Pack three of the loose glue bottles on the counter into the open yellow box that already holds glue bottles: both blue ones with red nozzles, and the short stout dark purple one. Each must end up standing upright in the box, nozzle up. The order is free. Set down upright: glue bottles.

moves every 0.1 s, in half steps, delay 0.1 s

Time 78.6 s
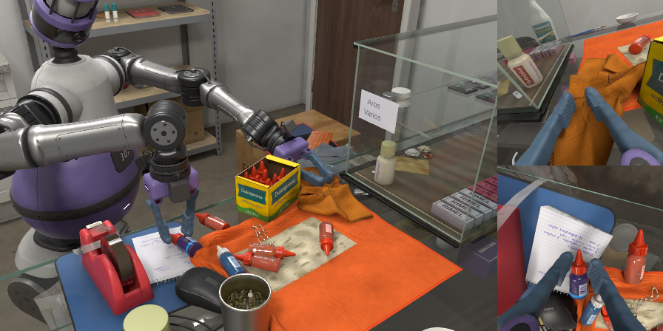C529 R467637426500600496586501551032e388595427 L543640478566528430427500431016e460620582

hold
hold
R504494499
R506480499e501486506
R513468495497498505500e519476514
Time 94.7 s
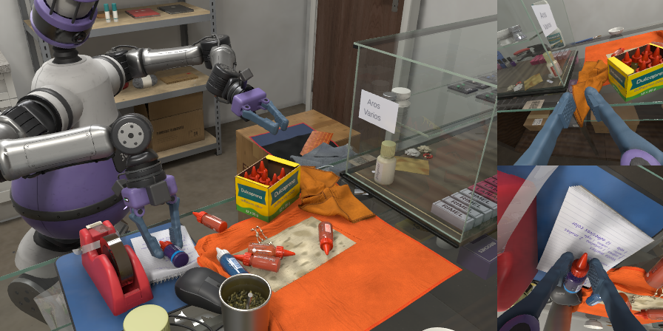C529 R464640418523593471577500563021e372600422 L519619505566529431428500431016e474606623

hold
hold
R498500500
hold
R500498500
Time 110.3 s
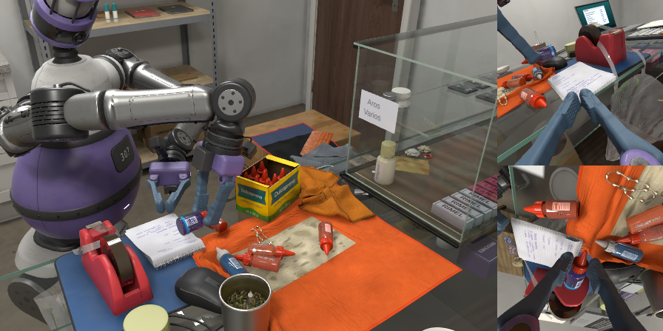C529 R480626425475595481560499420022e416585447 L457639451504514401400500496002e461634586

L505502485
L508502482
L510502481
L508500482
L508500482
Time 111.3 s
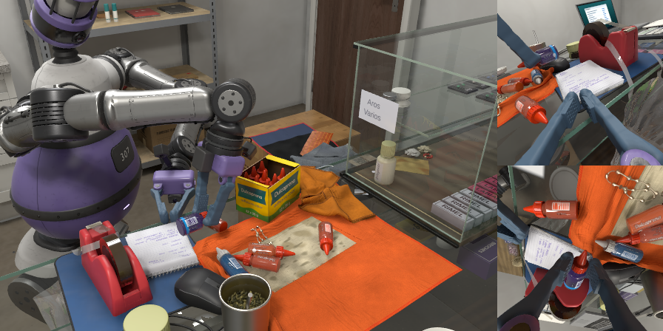C529 R480627425475595481560499420022e416585447 L460640443504514401400500496002e457627578

hold
hold
hold
R500482502502502500500 L504486530500498500500e521508534
R501464504503502495500 L511472563500496500500e542516565
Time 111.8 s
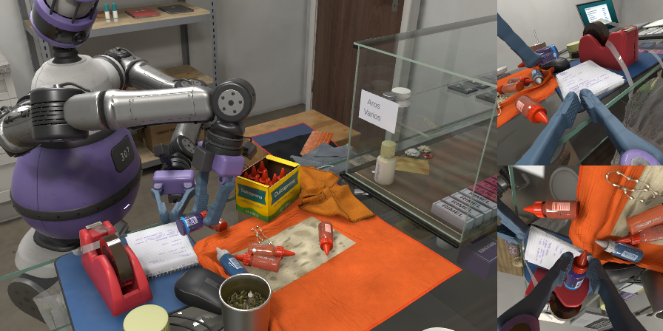C529 R480626425475595481560500420022e416585447 L460639444504514401400500496002e457627578

R502458510505504485500 L523462583500492500500e547516578
R500464512509508474500 L532460587502488500500e543506581
R501470514512510467500 L541462588504486501500e539494580
R500476518513510467500 L549462590502486502500e534490583
R501480522513510467500 L555464589502488500500e529482582
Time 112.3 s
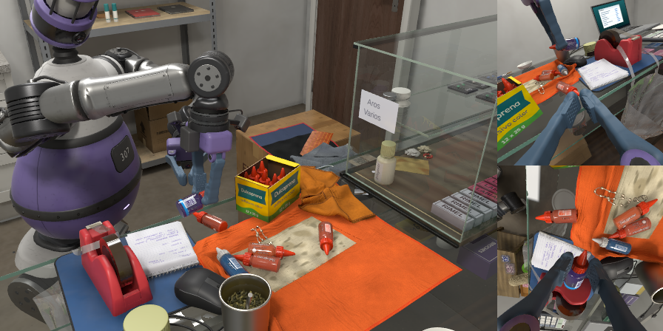C529 R481616428494599489554494416022e408582443 L469629467514516402401500486002e468630598

R503486524513510465500 L559466586502488500500e524474579
R501492524512510467500 L562468583502488502500e520468576
R501494526513510467500 L566470580502488502500e514466579
R500498529513510467500 L568474580502488502500e509468572
R500502529513510467500 L571476577504486499500e506468570
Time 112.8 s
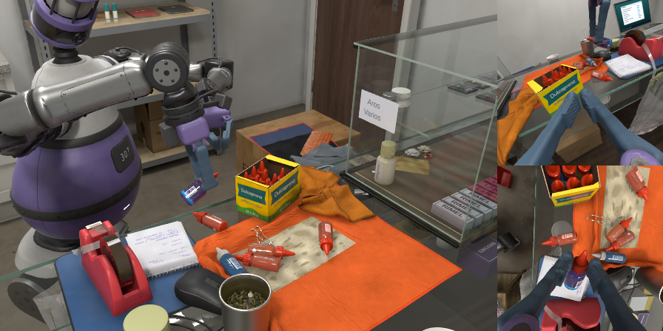C529 R481613435526597500542488410022e392584432 L486620490526518405403499474002e474623620

R500506531513510467500 L574482570504486499500e502472559
R500508531513510467500 L575484564502486502500e498474551
R500510529511510465500 L568488553502488502500e497478544
R499512527511510465500 L558496541502490500500e497486527
R501512526513510467500 L533496522502494500500
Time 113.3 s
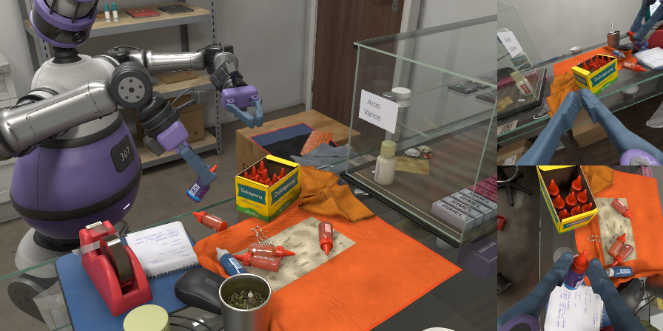C529 R481616443556582505528487405022e377593424 L506616508537520409407500462002e475616636

R499516527513510467500 L511500506
R499520527512510467500
R499520525512510467500
R501520522513510467500
R500520518513510465500
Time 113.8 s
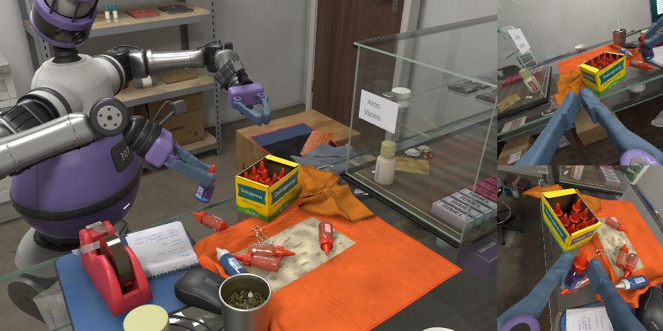C529 R481620451580559507515491401022e365605421 L509616509538521410408500461002e474614638

R499522516511510465500
R499522515512510469500
R500526512509508476500
R500530508505504485500
R499530504503502493500
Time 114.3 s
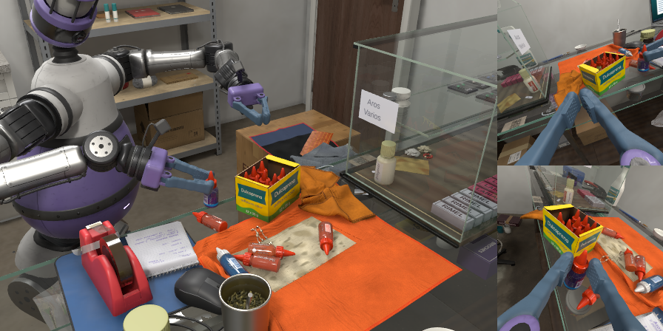C529 R481627455594534504505499400022e357614420 L508616509538521410408500461002e475614638

R500526502502500498500
R500514500
hold
hold
hold
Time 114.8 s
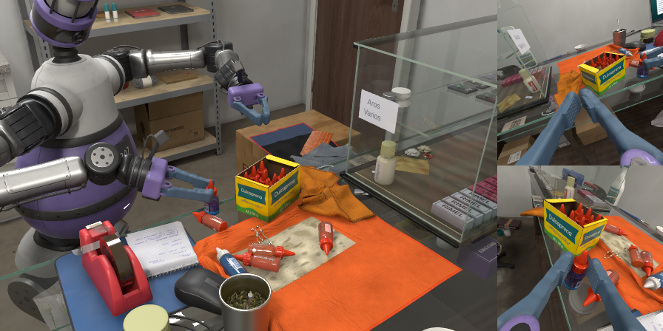C529 R481631455595532505505500400022e355616420 L508616509538521410408500461002e475614638

hold
hold
hold
R502498500
hold
hold
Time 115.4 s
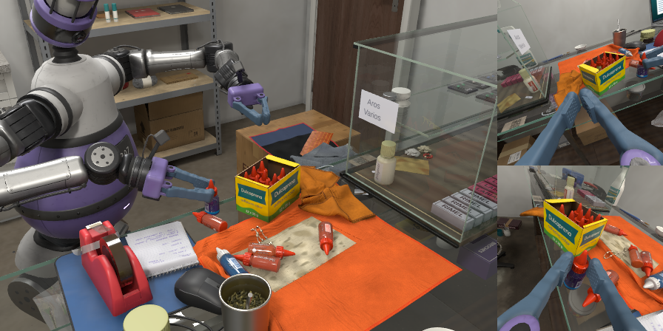C529 R481631455595532505505500400022e356616420 L508616509538521410408500461002e475614638

hold
R500500500500500500511
hold
hold
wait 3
R500500498500502508500
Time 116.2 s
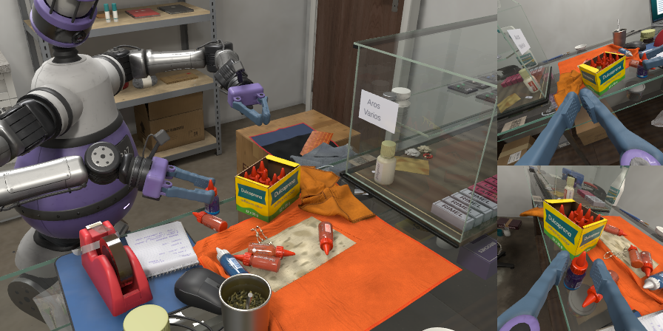C529 R481631455595532505505500400033e356616420 L508616509538521410408500461002e475614638

R502498498499502523500
R504494501499500535500
R503494504498498539500
R502494502498500537500e540452504
R502494502499500537500
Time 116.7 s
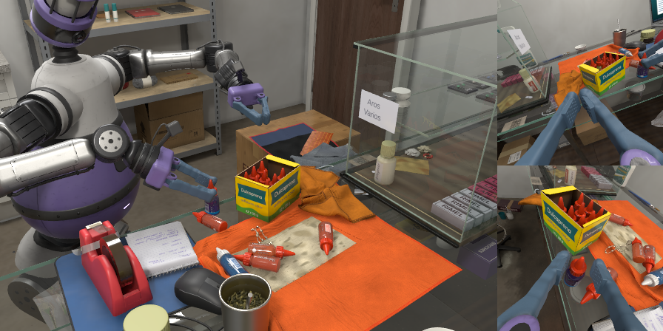C529 R482630455585553504505499400033e362610420 L509616509538521410408500461002e475614638

R502494502500500539500
R502496500498500539500
R500494500498500537500
R500492502499500537500
R502494502500502529500
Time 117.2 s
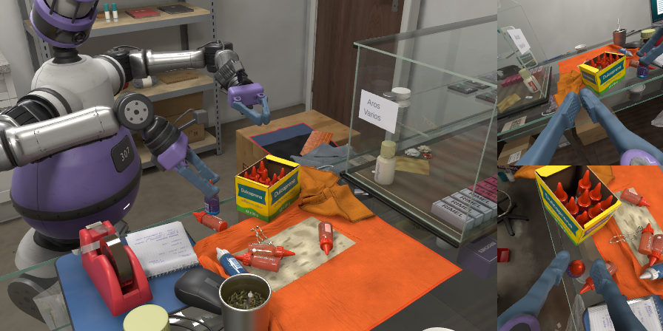C529 R482628455561579503505500400033e375597423 L509616509539521410408500461002e474614638

R502500500499502515500
R500500498498500502500
hold
R500500500
R500502500500500500474
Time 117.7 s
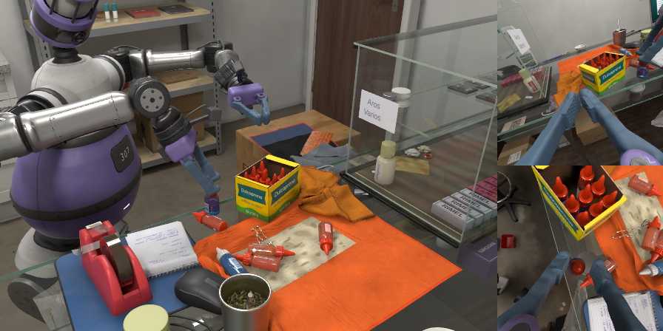C529 R482628455550587502505500400033e381593425 L508616509538521410408500461002e475614638

hold
R500500500
hold
hold
hold
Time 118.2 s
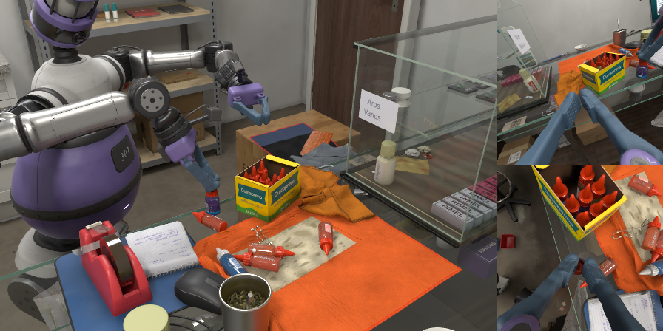C529 R482628455550587502505500400008e381593425 L509616509538521410408500461002e475614638

R500500500500500500497
hold
hold
R500478502
R502454502500502500500
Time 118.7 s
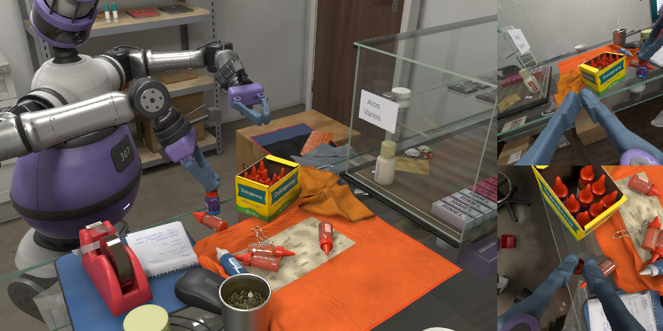C529 R482627455550587502505500400008e381593425 L509616509538521410408500461002e475614638

R509436502500508500500
R517428505500516500500e521458522
R529424510500522500500e534446534
R542422516498526498500e546442544
R557432521498530498500
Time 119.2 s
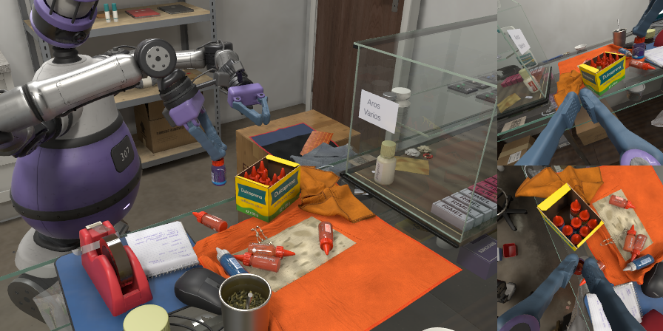C529 R487609457550587496491500400008e386584431 L508616509538521410408500461002e474614638

R566446525500532498500
R571466528500534498500
R573482528500534498500
R568498525500532498500
R559510520498532498500
